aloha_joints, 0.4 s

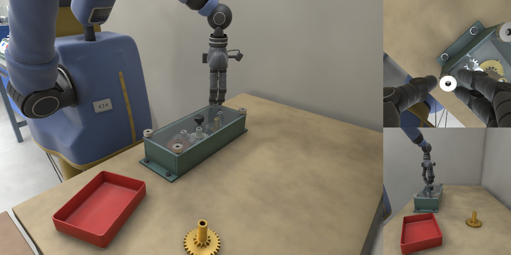R joints 155 -1 -115 114 -35 48 -99, 478 209 927, 0 0 -100, 70 -72 0, 28, tips 0 -27 176, 15 24 178, -15 23 178. Torso joints 354. Base. Camera 1000 -501 1283, -58 65 -48, 74 67 0
[2.699, -0.015, -2.010, 1.993, -0.615, 0.843, -1.733, 0.18, 0.000, -0.027, 0.176, 0.015, 0.024, 0.178, -0.015, 0.023, 0.178, 0.354, 0.000, 0.000, 0.000]

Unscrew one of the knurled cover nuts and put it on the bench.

[2.620, 0.012, -1.926, 1.982, -0.765, 0.819, -0.946, 0.19, 0.000, -0.027, 0.176, 0.015, 0.026, 0.178, -0.015, 0.025, 0.178, 0.354, 0.000, 0.000, 0.000]
